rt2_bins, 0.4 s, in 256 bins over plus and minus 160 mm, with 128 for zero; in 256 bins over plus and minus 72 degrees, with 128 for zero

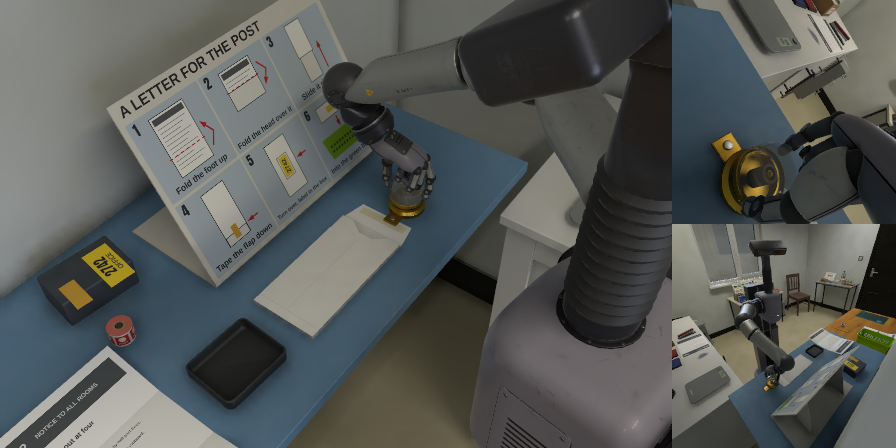R 487 -267 40, 0 0 -100, -94 -35 0, 33, tips 15 8 105, 13 69 105, 5 38 53, -9 36 47. Base. Camera -76 388 846, 52 -46 -72, -69 -72 -4

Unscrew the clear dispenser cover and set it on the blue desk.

0 128 128 129 128 128 214 200 128 128 128 128 128 128 128 128 128 128 128 128 128 128 128
